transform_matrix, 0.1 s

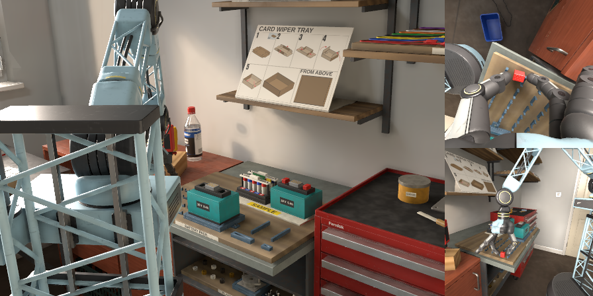R 767 141 911, 2 10 -99, 99 -17 0, 30, tips 0 -27 175, 30 122 159, 0 26 178, -30 123 158. Base. Camera -934 -416 1633, 94 16 -31, 16 -99 -4
matrix: 0.171 0.985 0.019 0.767 0.980 -0.172 0.102 0.141 0.103 0.001 -0.995 0.911; gripper: 0.030; thumb: 0.000 -0.027 0.175; index: 0.030 0.122 0.159; middle: 0.000 0.026 0.178; ring: -0.030 0.123 0.158
base: 0.000 0.000 0.000

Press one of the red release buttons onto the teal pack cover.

matrix: 0.173 0.985 0.019 0.766 0.980 -0.174 0.101 0.141 0.103 0.001 -0.995 0.911; thumb: 0.000 -0.027 0.176; index: 0.030 0.126 0.156; middle: 0.000 0.024 0.178; ring: -0.030 0.125 0.157
